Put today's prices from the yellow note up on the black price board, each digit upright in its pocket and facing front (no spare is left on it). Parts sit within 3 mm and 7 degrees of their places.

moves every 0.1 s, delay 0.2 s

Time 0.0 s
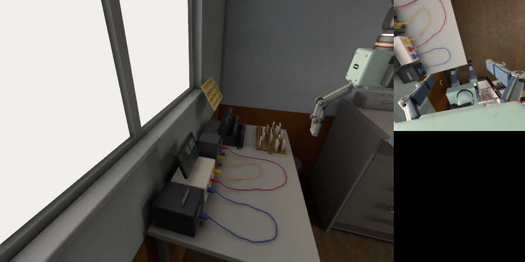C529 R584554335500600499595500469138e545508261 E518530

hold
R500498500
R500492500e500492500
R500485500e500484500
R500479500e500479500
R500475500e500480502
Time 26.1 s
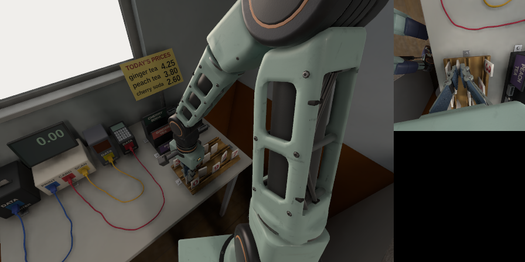C548 R491653333500600500424500565005e523508299 E495548

hold
R500499500
R500493500
R500484500
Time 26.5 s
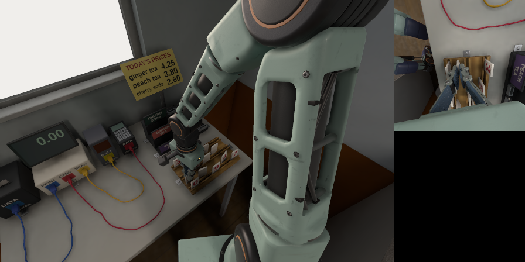C548 R491653333500600500424500565004e523508299 E495548

R500471501
R499461504
R496462513
R493468524499501500500
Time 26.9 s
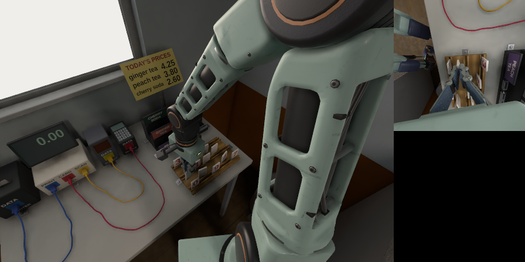C548 R490641334500600501424499565004e526504288 E495548

R489475536499503500500
R487478545500504500500
R486480548500504500500
R486480548501505500500
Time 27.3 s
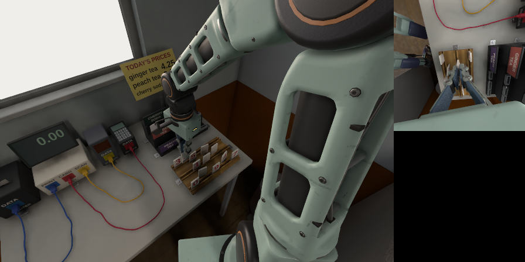C548 R486629348500600499427500568004e527505291 E495548

R487481548501505500500
R486480549501504500500
R486480548501504500500
R487480547501505500500
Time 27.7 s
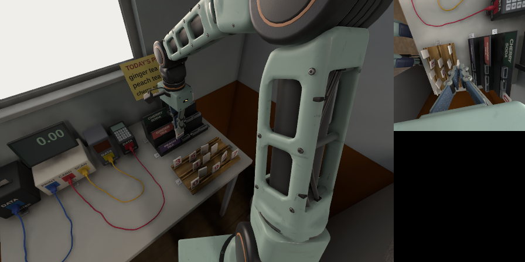C548 R480620369500600499432500573004e525511305 E495548

R486480547501505500500
R486481547501504500500
R487484544501503500500
R488488541501502500500
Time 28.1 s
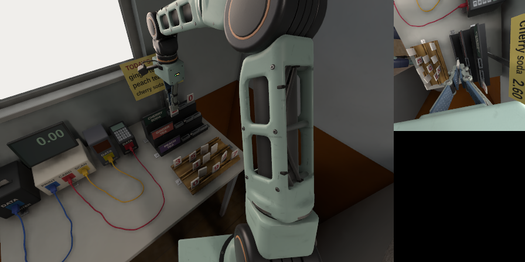C548 R474611390500600499437501578004e521520318 E495548

R490500534
R492514524
R496525514
R499530506
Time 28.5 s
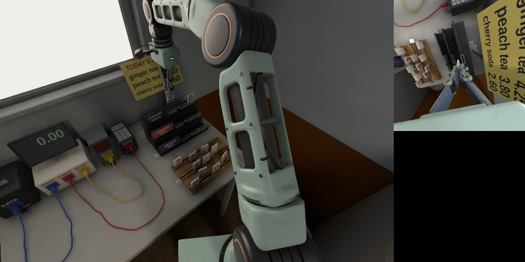C548 R470610403501600499438501579004e515530327 E495548

R500524501
R500516500
R500507500
hold
